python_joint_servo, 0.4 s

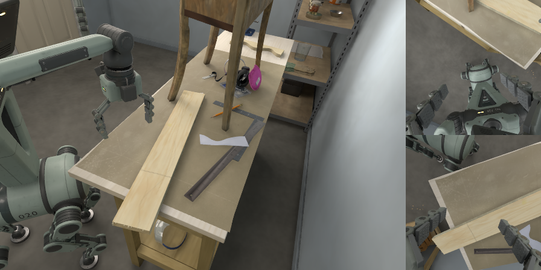R joints -17 136 34 101 -45 91 -73, 463 -281 112, -1 -1 -100, 96 27 -2, 116. L joints 158 15 -116 77 -27 105 -125, 407 28 275, 0 0 -100, 0 -100 0, 116. Torso joints 211. Camera 421 -824 558, 34 67 -66, 92 -39 8
right.servo_j([-0.299, 2.379, 0.600, 1.762, -0.789, 1.582, -1.281])
right.gripper.move(0.116)
left.servo_j([2.762, 0.261, -2.016, 1.344, -0.471, 1.829, -2.181])
left.gripper.move(0.116)
torso.move(0.211)

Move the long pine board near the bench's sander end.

right.servo_j([-0.671, 2.444, 0.814, 1.497, -0.925, 1.555, -0.631])
left.servo_j([2.762, 0.261, -2.016, 1.340, -0.470, 1.833, -2.182])
torso.move(0.210)
